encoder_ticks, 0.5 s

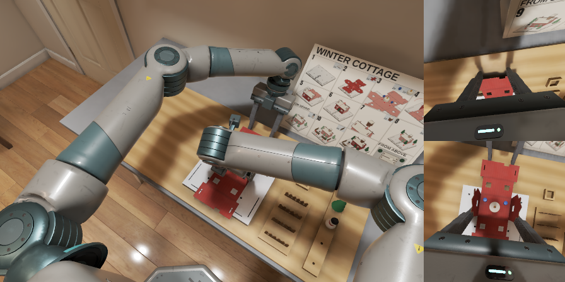R joints 98 -4 -100 108 -106 83 -75, 498 159 82, 34 5 -94, 16 -99 1, 112. L joints 91 23 -104 61 109 -91 45, 692 189 37, -29 -4 -96, 15 -99 0, 70. Torso joints 629. Base. Camera 212 -34 759, 39 38 -84, 67 -74 -2
3158,1999,915,3272,845,2995,1195,112,3089,2305,870,2743,3292,1013,2565,70,629,0,0,2048

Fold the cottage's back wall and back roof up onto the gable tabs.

3158,1999,915,3273,845,2995,1196,112,3113,2313,886,2761,3315,969,2580,70,629,0,0,2048
